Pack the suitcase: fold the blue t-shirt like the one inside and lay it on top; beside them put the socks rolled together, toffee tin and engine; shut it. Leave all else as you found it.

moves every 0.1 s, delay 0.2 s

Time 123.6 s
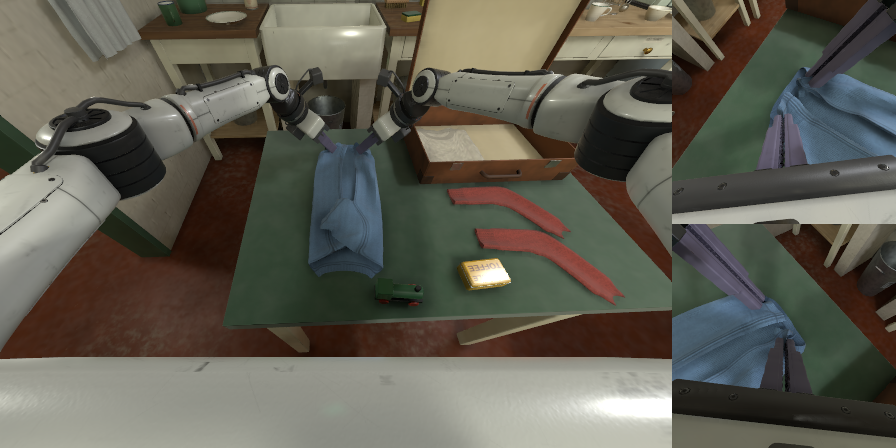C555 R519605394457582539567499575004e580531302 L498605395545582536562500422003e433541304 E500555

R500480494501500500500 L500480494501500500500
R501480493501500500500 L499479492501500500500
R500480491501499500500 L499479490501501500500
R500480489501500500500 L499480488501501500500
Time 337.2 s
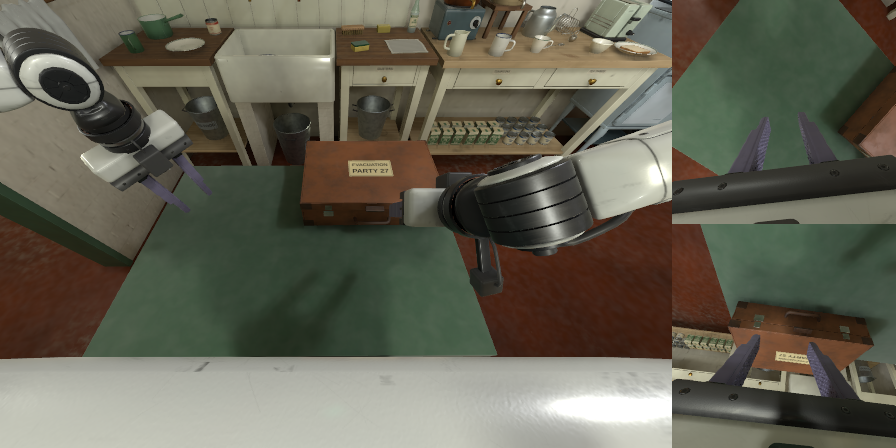C555 R539588320501580560400500501075e605499280 L424592331500598517565487575045e374515265 E500555

hold
hold
hold
hold
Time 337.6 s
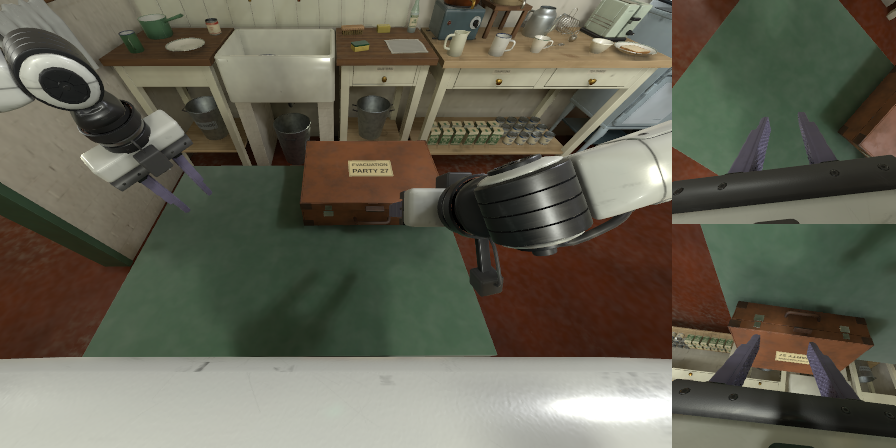C555 R539588320501580560400500501075e605499280 L424592331500598517565487575045e374515265 E500555

done
